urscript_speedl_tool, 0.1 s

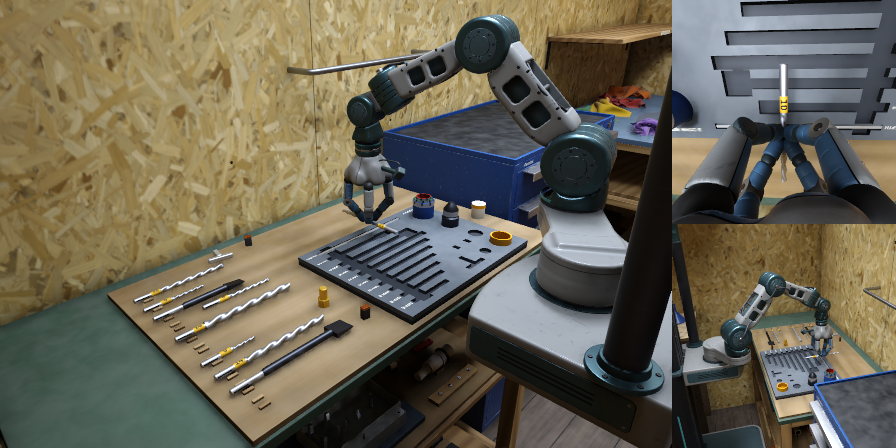R 64 486 1104, 1 100 4, -100 1 4, 6, tips 0 -13 156, 12 0 156, 0 12 156, -13 0 156. Base. Camera 567, -1 42 91, 100 3 0

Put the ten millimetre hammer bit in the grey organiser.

speedl(in_tool([0.103, -0.071, -0.010, 0.04, -0.02, 1.25]), a=5)
rq_move(255)
set_thumb([0.000, 0.010, -0.010])
set_index([-0.010, 0.000, -0.010])
set_middle([0.000, -0.020, -0.020])
set_ring([0.010, 0.000, -0.020])
set_base([0.000, 0.000, 0.00])
